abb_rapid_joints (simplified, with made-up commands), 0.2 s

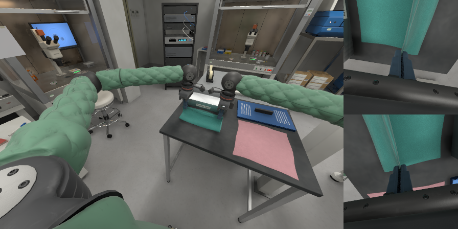R joints 89 28 -89 106 89 -90 -10, 711 21 836, -1 0 -100, 100 -3 -1, 3. L joints 85 52 -84 113 88 -93 -31, 717 231 837, -1 0 -100, -100 3 1, 2. Torso joints 505. Base. Camera 139 40 1274, 69 34 -64, 44 -90 0
T_ROB_R: MoveAbsJ [89.2,27.9,-89.3,106.3,89.4,-90.1,-9.7], v10, fine, tool0;
T_ROB_R: g_MoveTo 2.8;
T_ROB_L: MoveAbsJ [85.3,51.9,-84.3,112.7,88.1,-93.0,-31.2], v10, fine, tool0;
T_ROB_L: g_MoveTo 2.4;
Set_torso [504.9];
Set_base [0.0,0.0,0.0];

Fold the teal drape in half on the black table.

T_ROB_R: MoveAbsJ [88.1,26.9,-90.2,101.5,87.8,-88.9,-13.4], v300, fine, tool0;
T_ROB_R: g_MoveTo 5.3;
T_ROB_L: MoveAbsJ [84.3,49.6,-85.1,107.7,86.3,-91.6,-34.0], v300, fine, tool0;
T_ROB_L: g_MoveTo 0.0;
Set_torso [502.6];
